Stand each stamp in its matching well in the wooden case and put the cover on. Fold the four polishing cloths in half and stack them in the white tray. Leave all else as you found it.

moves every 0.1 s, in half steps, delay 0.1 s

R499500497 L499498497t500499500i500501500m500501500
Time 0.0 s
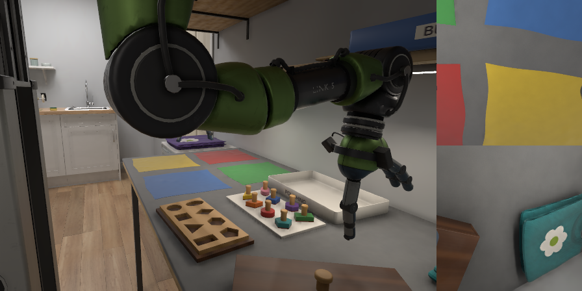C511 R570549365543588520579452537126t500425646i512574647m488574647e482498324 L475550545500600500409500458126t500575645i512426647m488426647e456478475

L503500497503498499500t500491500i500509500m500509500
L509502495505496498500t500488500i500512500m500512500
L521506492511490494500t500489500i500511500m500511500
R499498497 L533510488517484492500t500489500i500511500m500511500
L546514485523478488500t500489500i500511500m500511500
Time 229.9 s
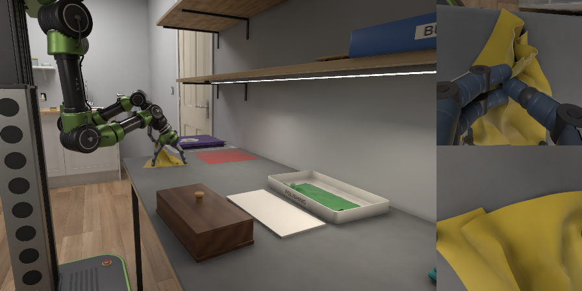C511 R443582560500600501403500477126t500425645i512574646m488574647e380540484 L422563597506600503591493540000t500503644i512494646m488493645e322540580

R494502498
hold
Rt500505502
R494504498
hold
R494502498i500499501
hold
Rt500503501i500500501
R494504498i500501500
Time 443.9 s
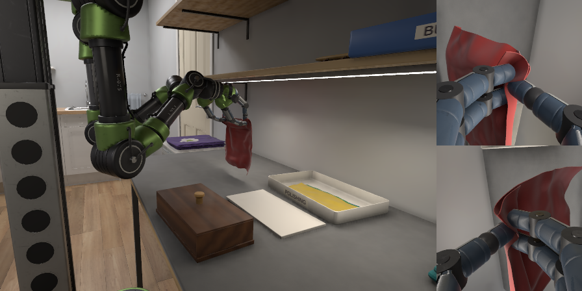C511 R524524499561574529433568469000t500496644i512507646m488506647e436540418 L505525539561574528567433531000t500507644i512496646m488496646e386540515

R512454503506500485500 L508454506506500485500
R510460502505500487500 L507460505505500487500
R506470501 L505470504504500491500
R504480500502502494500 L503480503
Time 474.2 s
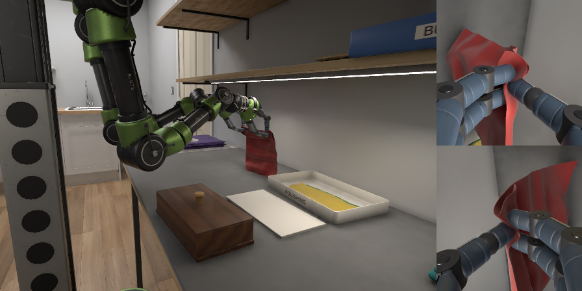C511 R544539510558576528431564467000t500497644i512507646m488506647e446539428 L524540548558577527569436533000t500507644i512496646m488496646e399540516

R452520475495500511500 L454520476495500511500
R452522475495500511500 L454522476495500511500
R454524476495500511500 L453524478495500511500
R454526476495500513500 L455524479494500515500
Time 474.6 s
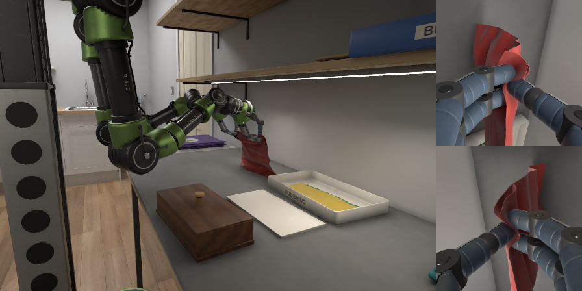C511 R536543506553581526427559465000t500496644i512507646m488506647e442540423 L517544544553581525573441535000t500507644i512496646m488496646e393540515

R454526476493500517500 L455524479490500518500
R456526477490500519500 L457524478490500519500
R455526479490500519500 L457526478490500519500
R457528478490500519500 L457528478491500520500
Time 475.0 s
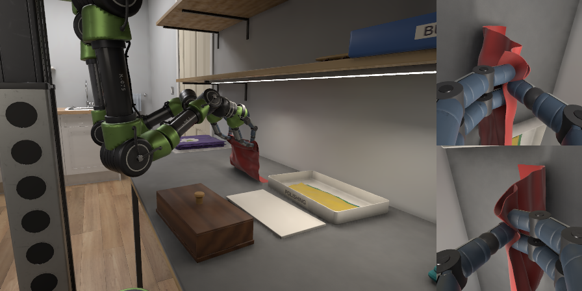C511 R529548503546586522422551463000t500496644i512507646m488506647e439540421 L509548541545587521578450538000t500507644i512496646m488496646e390540515

R456530477491500520500 L457528478492500518500
R457528478491500520500 L457528478492500518500
R457528479491500520500 L457528479490500519500
R457530479489500521500 L457530479490500519500
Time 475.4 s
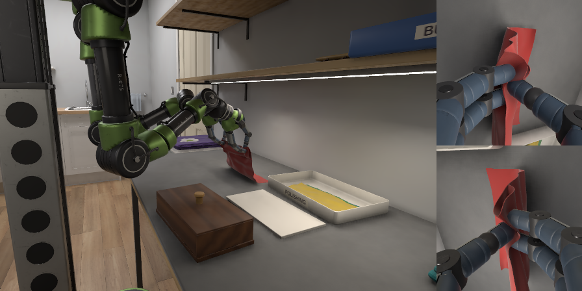C511 R522553499536592518417540461000t500496644i512507646m488506647e438540418 L502553537536592517583460540000t500507644i512496646m488496646e387540515

R459532478489500521500 L458530480489500521500
R459534478489500521500 L460532481491500522500
R459534478489500521500 L461532479491500522500
R460534481491500522500 L461534479491500522500
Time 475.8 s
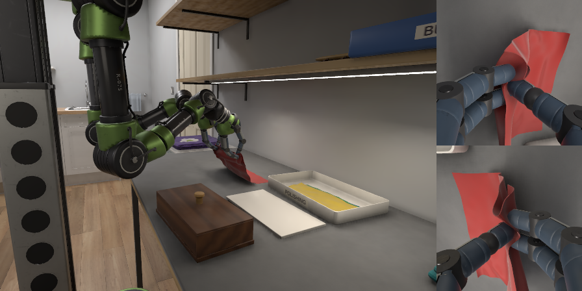C511 R515558496525596512413528458000t500496644i512507646m488506647e437540417 L495559534525596512587473542000t500507644i512496646m488496646e386540515

R460534481490500524500 L461534479489500521500
R460536481490500524500 L460534481488500523500
R461536479487500525500 L462534482487500525500
R461534479487500525500 L462532482487500525500
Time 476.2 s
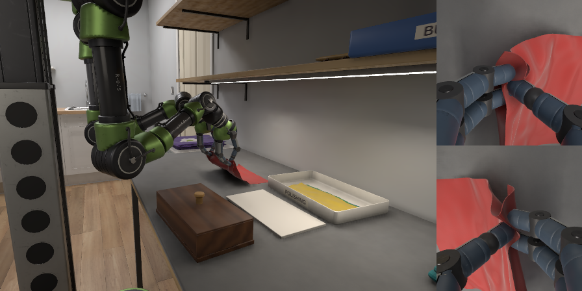C511 R508564492512599506411514457000t500496644i512507646m488506647e436540417 L489565530512599506589486543000t500507644i512496646m488496646e385540515

R463530480486500527500 L462530482487500525500
R466526483487500525500 L466524483489500526500
R471520486488500523500 L471518486490500524500
R479512489492500518500 L479512489492500518500
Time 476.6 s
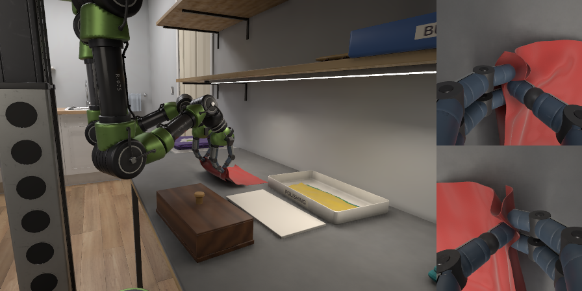C511 R502570489498600499410498457000t500496644i512507646m488506647e437540418 L483570527498600499590502543000t500507644i512496646m488496646e387540515

R484508491495500513500 L486508492493500512500
hold
L494500498
hold
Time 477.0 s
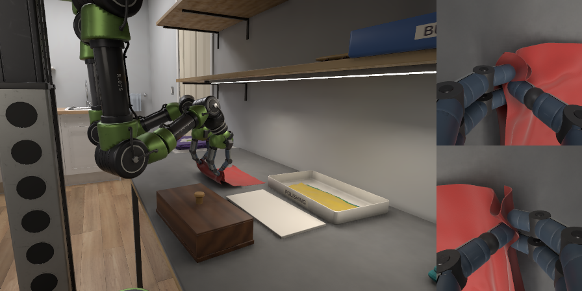C511 R500571488491600496410490457000t500496644i512507646m488506647e438540418 L481571526491599495590510543000t500507644i512496646m488496646e388540515

hold
hold
R491504496498500504500 L491506496500500504500
R483512493497500507500 L483512493499500508500
R477518488496500509500 L476520490498500510500
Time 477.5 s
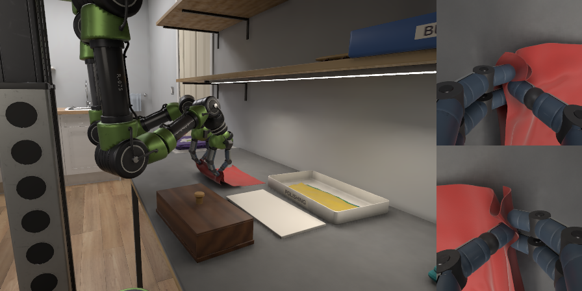C511 R499572488489599495410488457000t500496644i512507646m488506647e438540418 L480572526489599495589512543000t500507644i512496646m488496646e388540515

R475522487496500509500 L474522489497500507500
R479522489497500507500 L477522488498500506500
R482520490498500506500 L482522490498500506500
R491520496 L491520496
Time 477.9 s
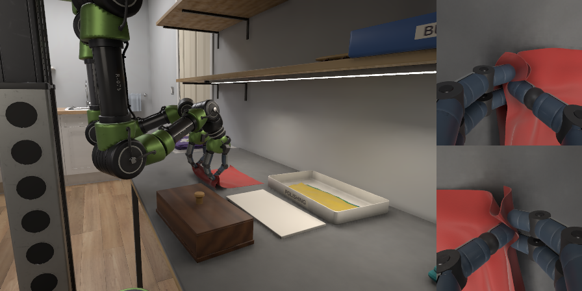C511 R495576486485599493411483457000t500496644i512507646m488506647e436540417 L476575524485599494589516543000t500507644i512496646m488496646e385540515

R496520498 L498520499
R504520502 L504518502
R506516502t500520488i500484492 L507516503i500517491m500516492
R506510502t500510493i500493496m500490494 Lt500489494i500507495m500506496
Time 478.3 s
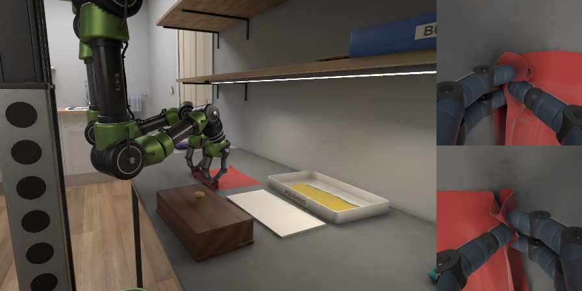C511 R495579486484598493411482457000t500496644i512507646m488506647e436540417 L476579524484598493589517543000t500507644i512496646m488496646e386540515

Rt500489500i500510500m500510499 Lt500509500i500488500m500488500
Rt500475501i500522501m500523500 Lt500521502i500476501m500480501
Rt500474502i500524502m500526501 Lt500526502i500477501m500477501
Rt500479502m500519501 Li500480501m500480501
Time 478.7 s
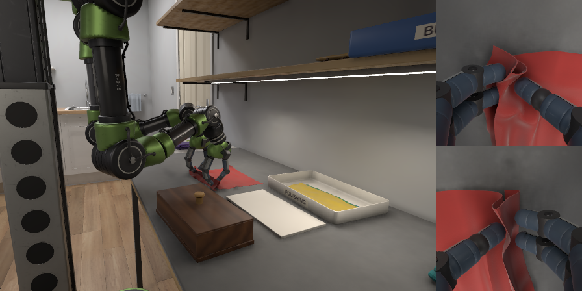C511 R496580486484598493411482457028t500477645i512523646m488522647e436540417 L477579524484598493589517543026t500523645i512479647m488481646e386540515

Rt500491500i500508500 Lt500509500i500490500m500489500
Rt500497500m500502500 Lt500502500
R498498499 Li500499500
R496496498 L496498498
R494494498 L494496498
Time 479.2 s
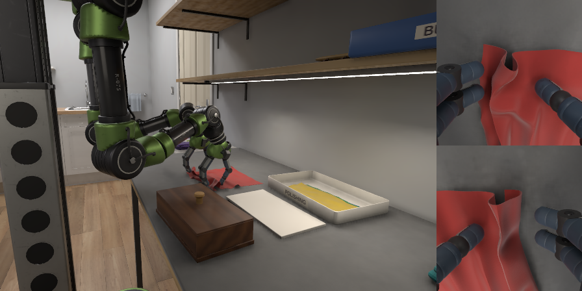C511 R496580486484598493411483457045t500468645i512531646m488531647e436540417 L477579524484598493589517543045t500532645i512469647m488470646e386540515

R493492497501500498500 L493492497501500498500
R492488494502500496500 L491488496502500496500
R492484494 L491484496502500494500
R492480494502500494500 L491480496502500494500
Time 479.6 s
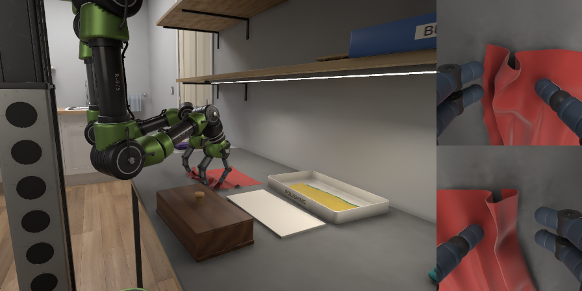C511 R495579486485599493411483457045t500468645i512531646m488530647e436540416 L476578524485599493589517543045t500532645i512469647m488470646e385540515

R494478498502500494500 L493476495502500494500
R496474498502500494500 L497474497502500494500
R502472501502500494500 L503472499502500494500
R506470502502500494500 L506472502502500494500
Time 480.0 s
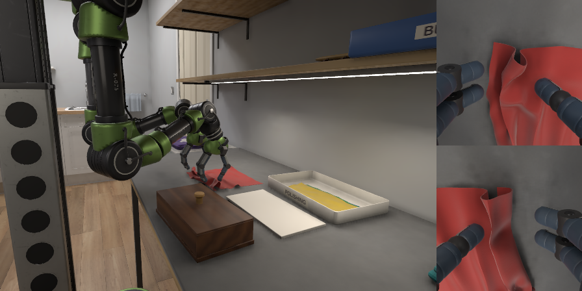C511 R494575485488599495411487457045t500468645i512531646m488530647e435540415 L475575523488599495589513543045t500532645i512469647m488470646e383540515

R514470508503500493500 L514472508503500493500
R523472512504500491500 L523472512504500491500
R533478519504500491500 L534478517504500491500
R542486520504500491500 L540484519503500493500
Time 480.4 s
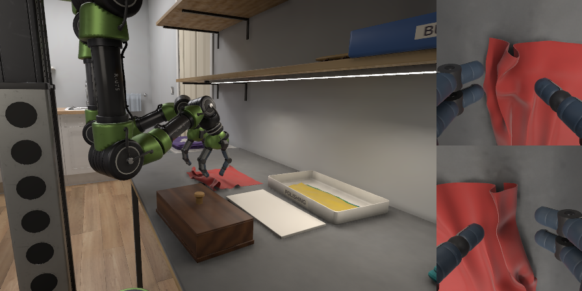C511 R497570487492600496410491457045t500468645i512531646m488530647e436540416 L478570525493600497590508543045t500532645i512469647m488470646e385540515

R545492521503500493500 L543492522505500493500
R543498521503500493500 L543498522505500493500
R540502519503500493500 L539502521503500493500
R532506518503500493500 L532506516503500493500
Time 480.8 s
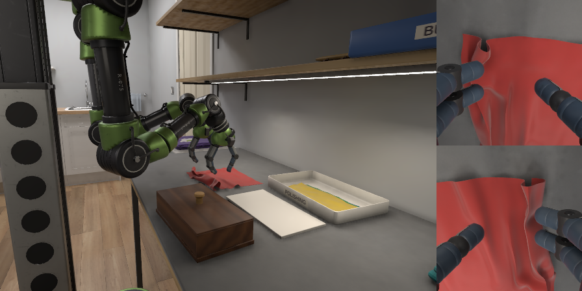C511 R504569490496600498410496457045t500468645i512531646m488530647e440540420 L485569529496600499590504543045t500532645i512470647m488470646e390540515

R523504512 L523504512
R512504507 L515504506
R506500502
R502500501 L502500501
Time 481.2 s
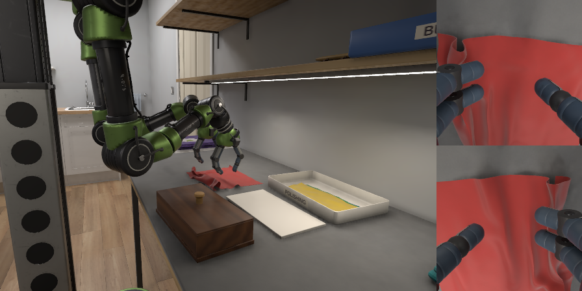C511 R508570492499600499410498457045t500468645i512531646m488530647e441540422 L489570531499600500590501543045t500532645i512470647m488470646e392540515

hold
hold
hold
R498502499 L498502499
R497506497 L496506498
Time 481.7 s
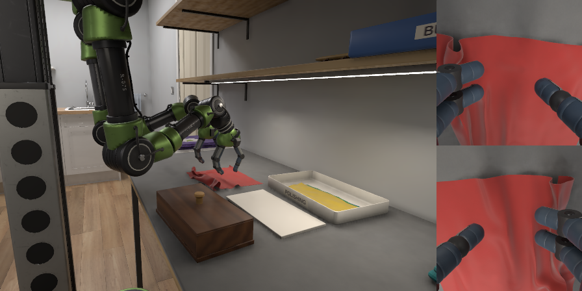C511 R509570493499600499410499457045t500468645i512531646m488530647e441540422 L489570531499600500590501543045t500532645i512470647m488470646e392540515

R498512495 L494512498
R497516492501500498500 L493516497
R497520492 L493520495
R498522490503498499500 L493522495501500498500
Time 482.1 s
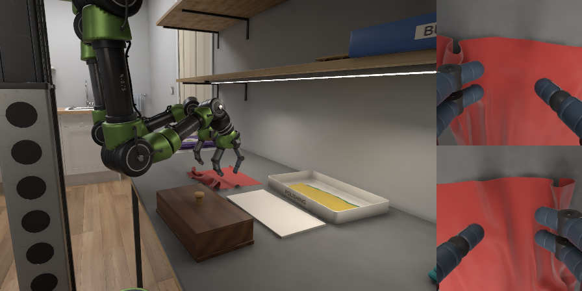C511 R509572492499600499410499457045t500468645i512531646m488530647e440540421 L489573531499600500590501543045t500532645i512470647m488470646e391540515

R498524490 L493524497
R498524490 L491524496
R497524492501500498500 L491524496499498497500
R494524493 L491524496
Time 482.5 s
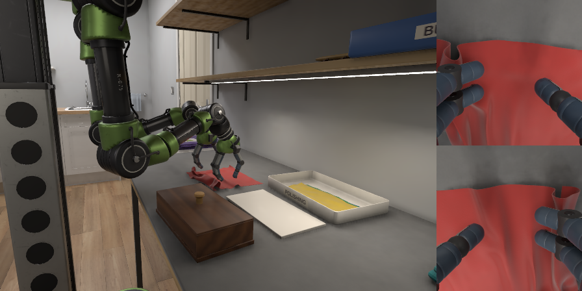C511 R508577490499600500410500456045t500468645i512531646m488530647e438540419 L488577530500600500590500544045t500532645i512470647m488470646e388540515

R493524495 L493522497
R493520495 L493520497500500500500
R494514498 L495514496
R496508498 L497510497
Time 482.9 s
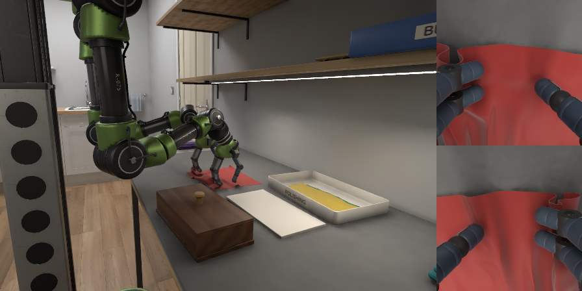C511 R508580490500600500410500456045t500468645i512531646m488530647e437540417 L487580530500600500590500544045t500532645i512470647m488470646e386540515

hold
R498502499
hold
hold
hold
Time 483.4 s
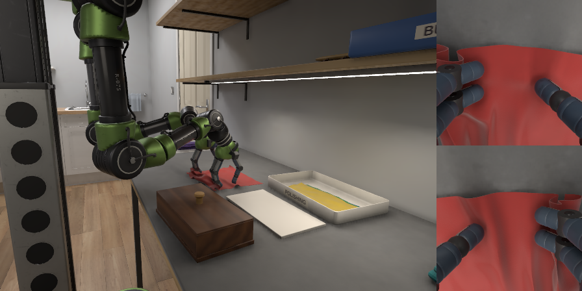C511 R508581490500600500410500456045t500468645i512531646m488530647e437540417 L487581529500600500590500544045t500532645i512470647m488470646e386540515

hold
R498500499 L498500499
R498502499 L498502499
R498506499 L498504499
R498506499 L498506499
R498506499
R498506499 L500506500
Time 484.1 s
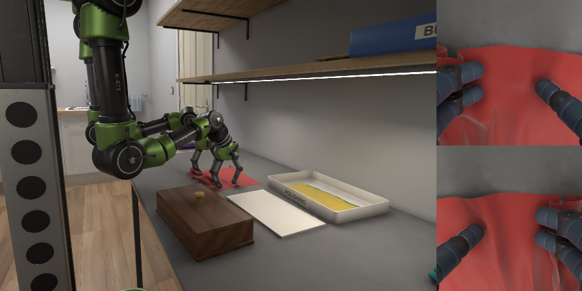C511 R508582490500600500410500456045t500468645i512531646m488530647e437540417 L487582529500600500590500544045t500532645i512470647m488470646e386540515

hold
hold
Ri500500501
R500504500m500501500
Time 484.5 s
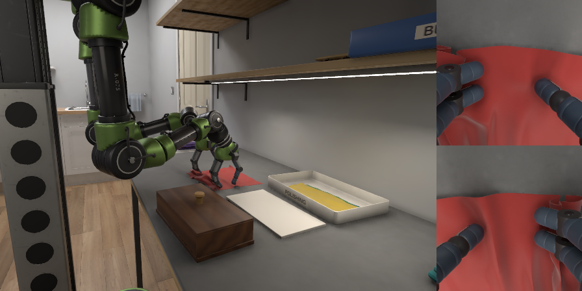C511 R507582490500600500410500456045t500468645i512530646m488530646e437540417 L487582529500600500590500544045t500532645i512469646m488469646e386540515

L498504499
hold
Ri500500501
Lm500500501
hold
hold
Li500500501
R498504499500500500500 L500502500500500500500
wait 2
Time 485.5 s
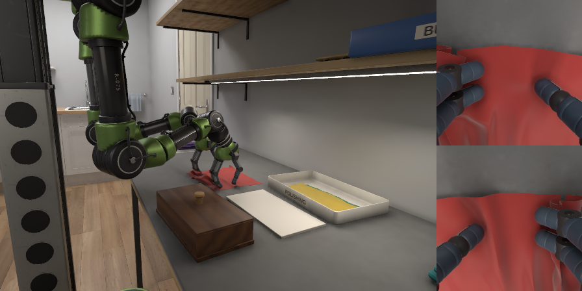C511 R508582490499600500410499456045t500469645i512531647m488531646e437540417 L487582529499600500590501544045t500532645i512469647m488469647e387540515

L498504499500500500500
R498502499
hold
Lm500500499
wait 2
R498504499500500500500 L498502499
L498502499500500500500
R498504499499500502500t500505500i500495500m500495500 Lt500495500i500506499m500504500
L498504499
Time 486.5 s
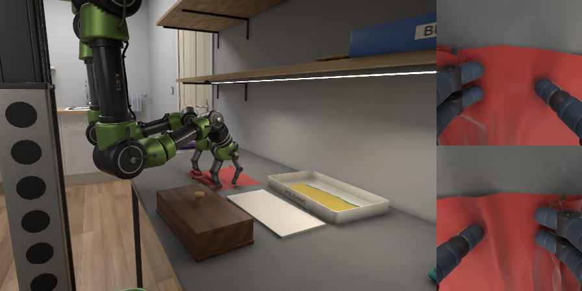C511 R507582490499600499410499456045t500469645i512530647m488531646e437540418 L487582529499600500590501544045t500532645i512469647m488470646e387540515

Ri500495500
Rt500505500i500495500m500495500 Lt500495500i500505500m500504500
R499502497i500494500m500496500 L496504498499500502500m500504500
R499504497t500505500m500496500 Lt500495500i500504500
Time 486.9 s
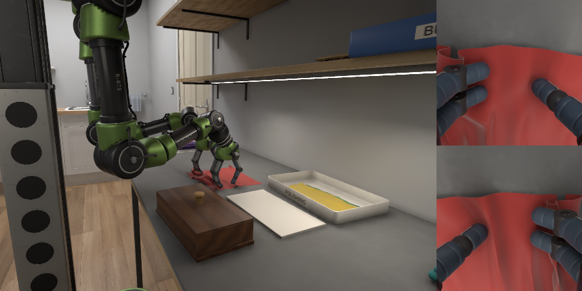C511 R507582490499600499410498456036t500473645i512527647m488525646e437540418 L487582529500600500590500544036t500528645i512476646m488474646e387540515

Rt500505500i500494500m500495500 Lt500495500i500504500m500504500
Rt500505500i500494500 Lt500495500i500504500m500504500
Rt500505500m500495500 Lt500499500i500504501
Rt500505500i500499499m500495500 Lt500501500i500504501m500504501
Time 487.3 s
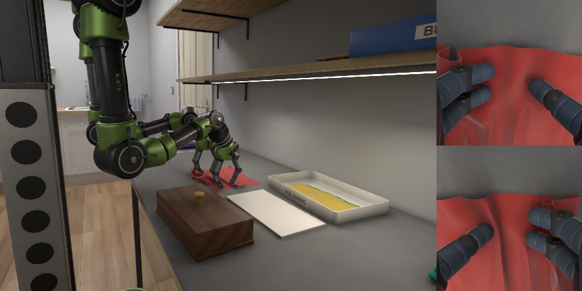C511 R507582490498600499410498456028t500478645i512525647m488521646e437540418 L487582530499600500590501544029t500525646i512480646m488478646e387540515

R500502500t500505500m500495500 Lt500501500i500505500m500504501
Rt500505500m500495500 Li500506500
Rm500495500 Li500506500m500506500
R498504499t500505500m500495500 Li500506500m500506500
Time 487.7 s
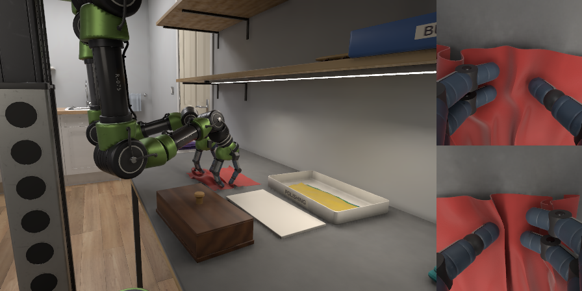C511 R508582490499600499410498456019t500484645i512523646m488516647e437540418 L487582529499600500590501544026t500526645i512484647m488482647e387540515

Rt500505500m500494500 Li500506500m500506500
Rt500505500i500501501m500494500 Li500506500m500506500
Rt500505500m500499500 L498504499i500506500m500506500
Rt500505500 Li500507499m500506499
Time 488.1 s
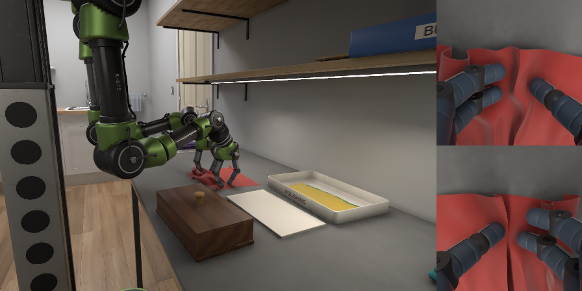C511 R507582490498600500410498456013t500489645i512524646m488513647e437540418 L487582529499600500590501544021t500527646i512489647m488488647e387540515

Rt500505500 Li500507499m500507499
Rt500505500 Li500506500m500506500
Rt500506500 Li500505500m500505500
R497504497t500502499i500499499 Li500504500m500505500
